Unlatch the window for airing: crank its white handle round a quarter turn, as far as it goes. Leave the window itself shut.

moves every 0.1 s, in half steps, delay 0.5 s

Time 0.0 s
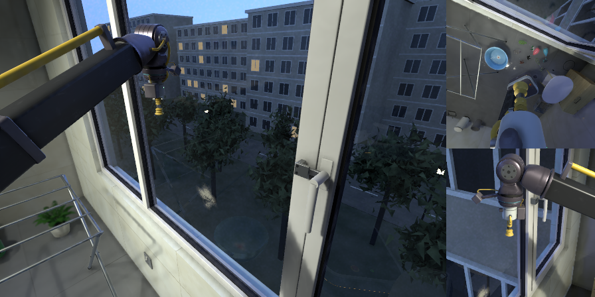C523 R455541415496600506598505481040e447502391

hold
R506502494501500498500
R514508485503500495500
R527516468509498489500
R542524451513498482500
R554532437517498477500
R559538431519496474500
R564538427520496472500
R564538427520496472500
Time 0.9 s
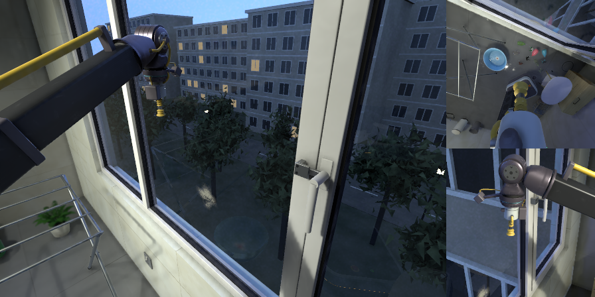C523 R457542413499600508598503481040e447503389

R564538427520498472500
R563538429520498472500
R566538428517496473500
R566538428517496473500
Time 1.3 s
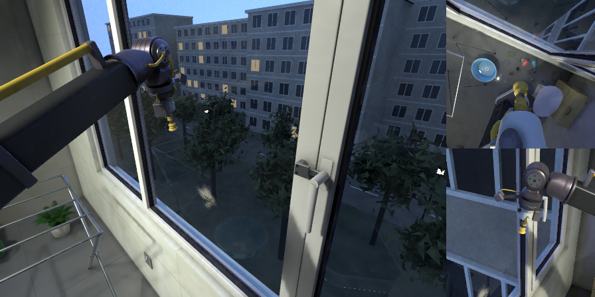C523 R468549400515597520598488483040e450510372

R565538430520498472500
R565538430520498472500
R567538431520496472500
R570538433521496471500
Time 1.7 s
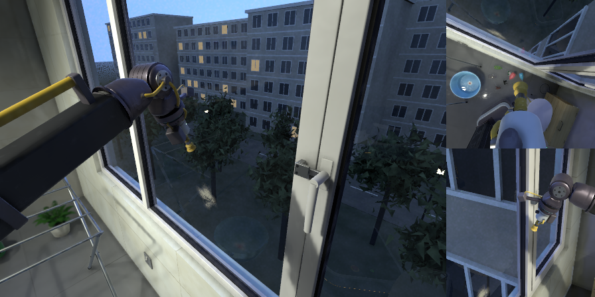C523 R482557384533588534594472482040e453521351

R569538435522496469500
R570536437522496469500
R569536442522498469500
R568532448521498471500
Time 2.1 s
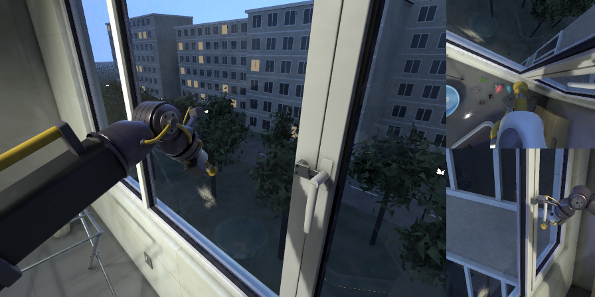C523 R495565369548575546587456480040e457535331

R561530455521496471500
R556526464520496472500
R545520474517498477500
R528512485511498486500
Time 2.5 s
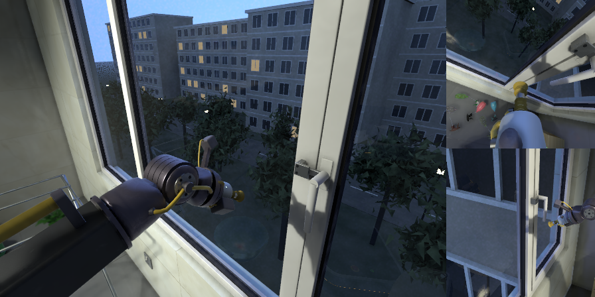C523 R510573356561554557577441474040e463550312

R514504492505500492500
R507502497502500497500
hold
hold
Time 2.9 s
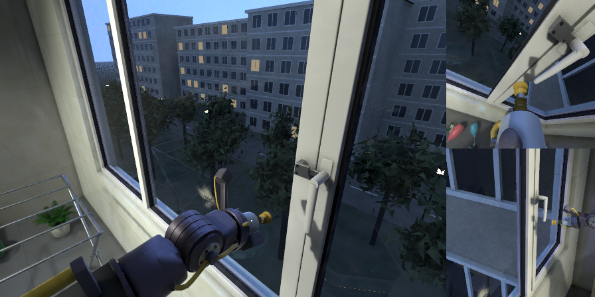C523 R523579347569532565564431466040e470565300

hold
R508502505
R520506510
R537512516
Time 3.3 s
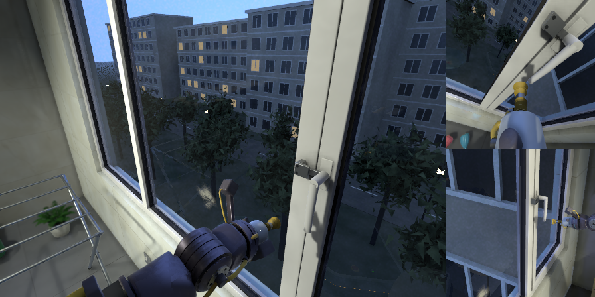C523 R526580345570526567561429464040e473570297

R547514520
R549514523
R544514528
R538514530
R533514530
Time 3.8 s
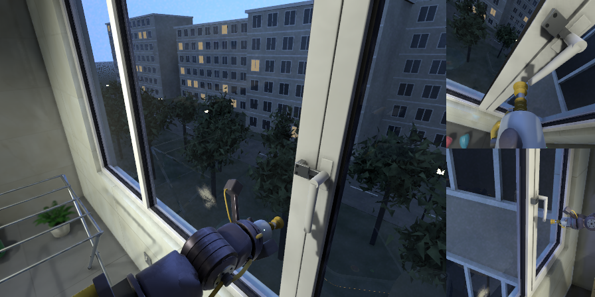C523 R528581347570526567561429464040e475571298

R532510525
R532508517
R529506506
R525504494
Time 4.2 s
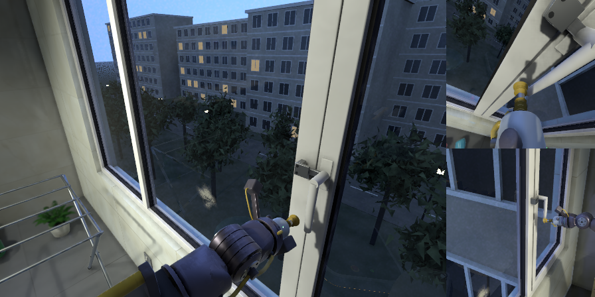C523 R538584352570526567561429464040e484573303

R521500485
R520500479
R525498475
R527494472
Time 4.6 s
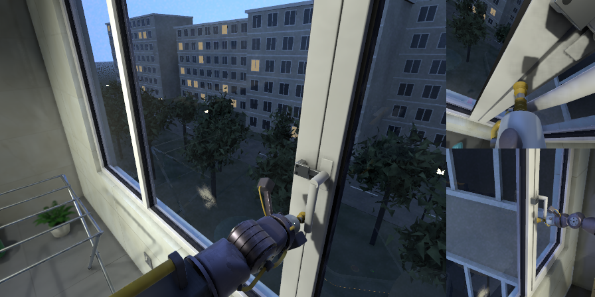C523 R545587357570526567561429464040e491575309

R534488465
R540482459
R541474457
R539466461
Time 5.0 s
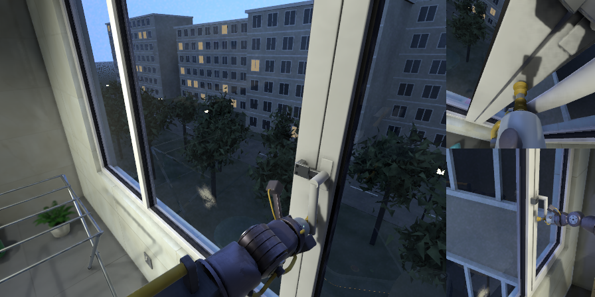C523 R549587354570526567560429464040e495576307

R537458464
R533452466
R527446472
R523444479
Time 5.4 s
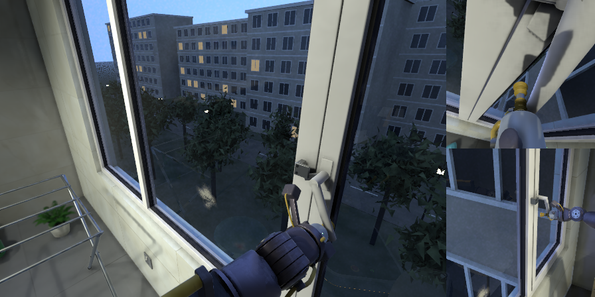C523 R556585347570526567560429464040e500574302

R517444485
R512448489
R506456494
R502464497
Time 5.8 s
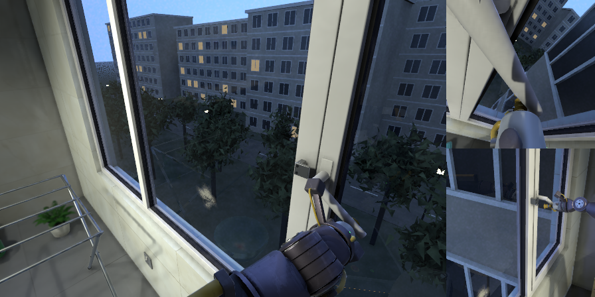C523 R563577340570526567560429464040e507568295

R501472498
R500476500
hold
R500476500
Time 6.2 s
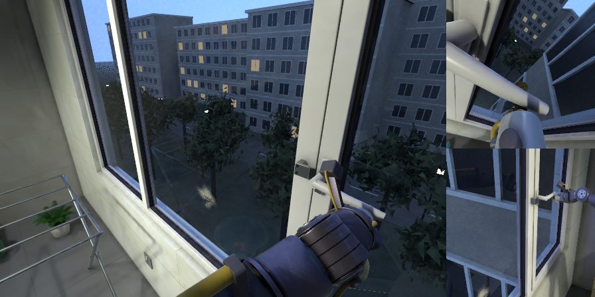C523 R566567337570525567560429464040e510559292

hold
hold
R500488500
R499500497
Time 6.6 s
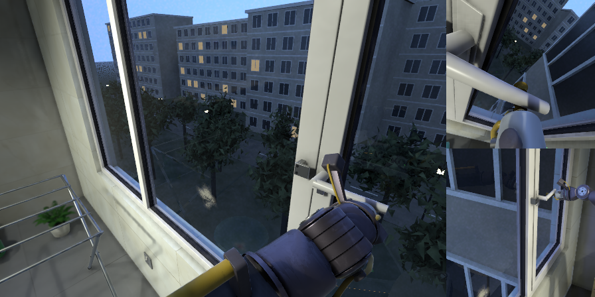C523 R566565337570525567560429464040e510556292

R494516491
R485530483
R465526466
R448512451
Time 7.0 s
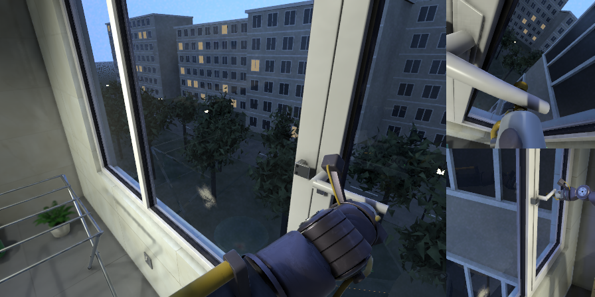C523 R566564337570524567559429463040e510556292

R438502440
R440500441
R455498455
R470498472
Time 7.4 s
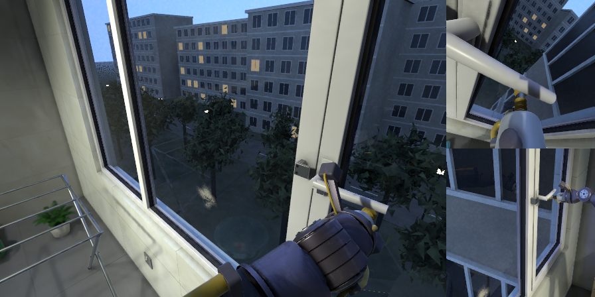C523 R564568335570525567560429464040e509559290

R487500487
hold
hold
hold
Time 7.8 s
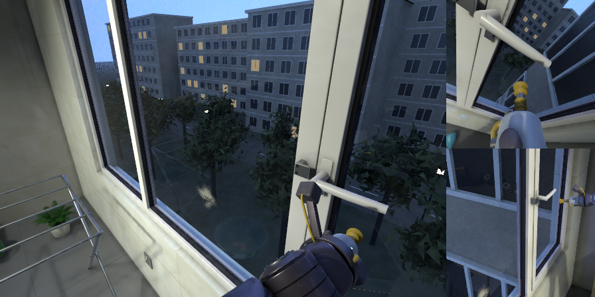C523 R551569323570526567561429464040e497560280

hold
hold
hold
hold
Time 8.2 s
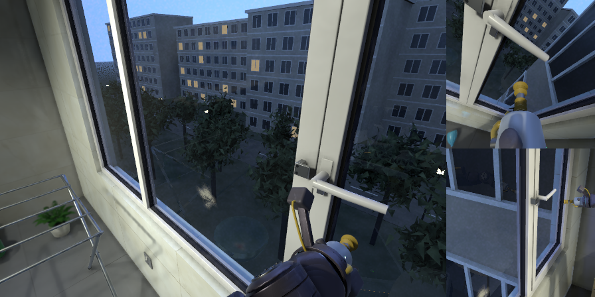C523 R549569320570526567561429464040e493560276

hold
hold
hold
hold
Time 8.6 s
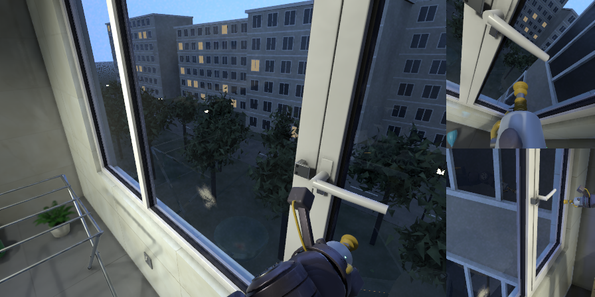C523 R549569320570526567561429464040e493560276

hold
hold
hold
hold
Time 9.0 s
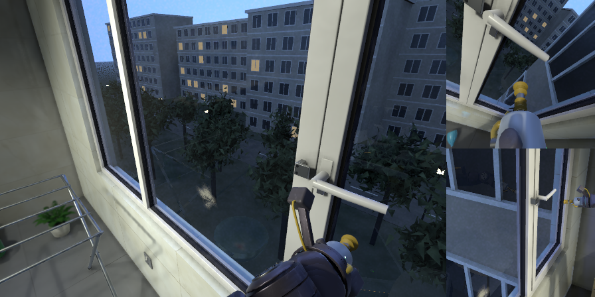C523 R549569320570526567561429464040e493560276

done
